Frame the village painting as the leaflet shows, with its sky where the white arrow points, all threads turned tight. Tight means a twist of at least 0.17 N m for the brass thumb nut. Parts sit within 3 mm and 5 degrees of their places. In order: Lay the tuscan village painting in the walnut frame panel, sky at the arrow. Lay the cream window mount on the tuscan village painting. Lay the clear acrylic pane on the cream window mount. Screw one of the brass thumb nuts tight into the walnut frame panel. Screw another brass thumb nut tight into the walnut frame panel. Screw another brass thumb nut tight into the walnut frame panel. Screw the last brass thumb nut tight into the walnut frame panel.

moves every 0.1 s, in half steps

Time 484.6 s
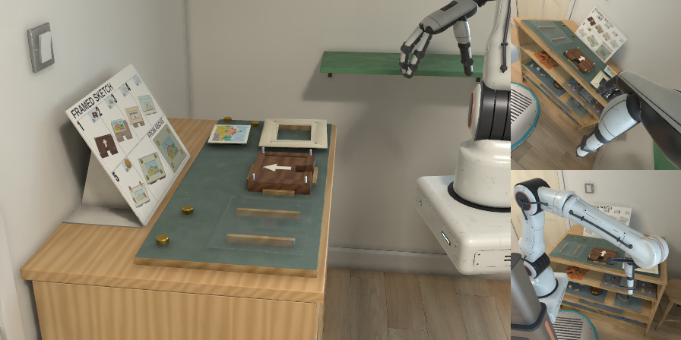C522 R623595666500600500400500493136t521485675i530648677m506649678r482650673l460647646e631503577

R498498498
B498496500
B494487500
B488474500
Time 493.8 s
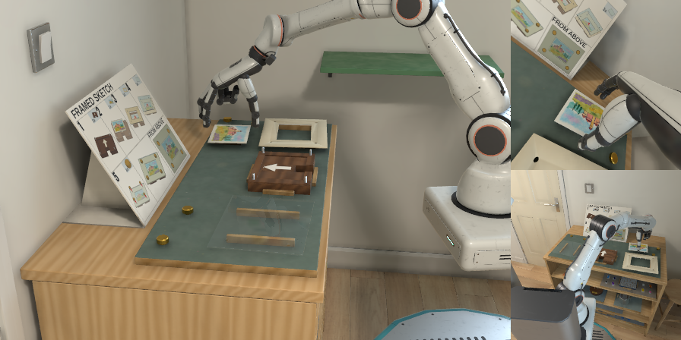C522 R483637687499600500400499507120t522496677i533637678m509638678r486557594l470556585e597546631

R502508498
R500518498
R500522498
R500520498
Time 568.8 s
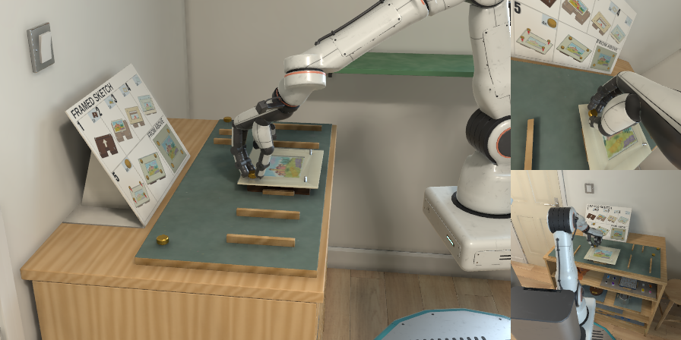C522 R500638599499600500433499574012t517551675i535581678m509586678r486560580l469560572e619529593

R504500500500538498500t514528490r499502499
R504500500500538498500
R504502500500540498500
R502502500500540498500
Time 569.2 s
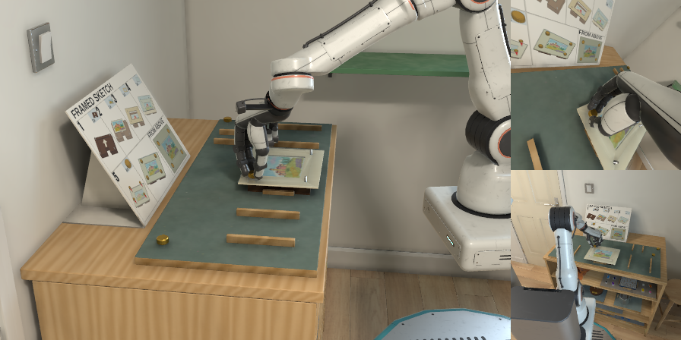C522 R500638599499600500456499590012t518551675i535581678m509587678r485561579l469560572e612532591

R502502500500538498500t515528489i495485494m498482492
R506502500500536498500t505526490i496487495
R508502500500524498500t493521491m499483493
hold
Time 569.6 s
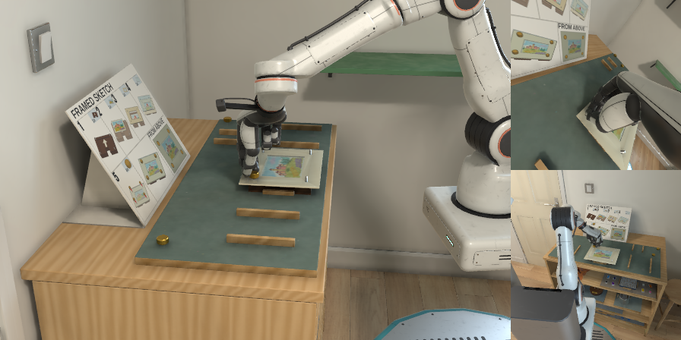C522 R499638599498600501479499598000t534562672i533577676m508585678r485561579l469560572e605535589

hold
hold
R510502499t494512495i499491497m499489495
R510498499498498498500t498504499i500497499m500496499
R510494499498484498500t500499500i500501500m500501500
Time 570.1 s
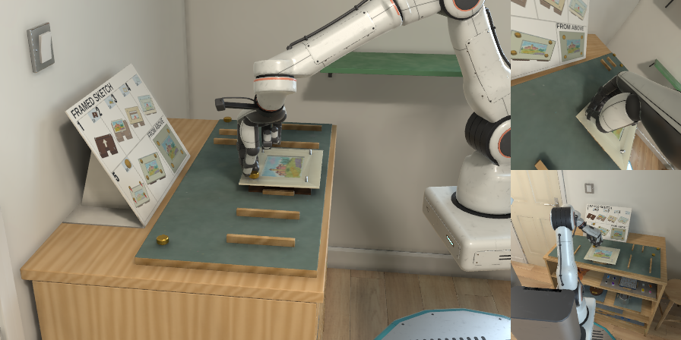C522 R499637599499600501479499598000t534562672i533578677m509584678r485561579l469560572e606535589

R508490500500468498500t500498500i499501500m500502500
R506488500500460498500t499497500i499501499m500502499
R502492500500458500500t499498500i499501499m500503500
R502498500500458500500t497493501i500507500m500506500r500499502l500499502
